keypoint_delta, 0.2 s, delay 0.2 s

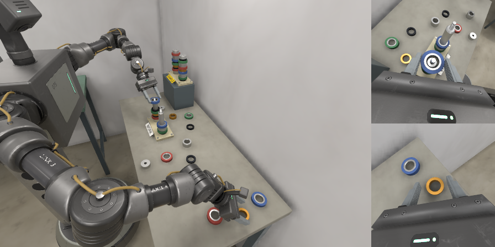R 216 630 293, 70 71 -4, -5 0 -100, 65. L -169 501 856, 47 71 -52, -74 0 -67, 57. Base. Camera 667, 1 62 78, 100 -1 0

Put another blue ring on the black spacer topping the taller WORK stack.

R500519500500499501500499500 L500532500508500506494500494 B500500500
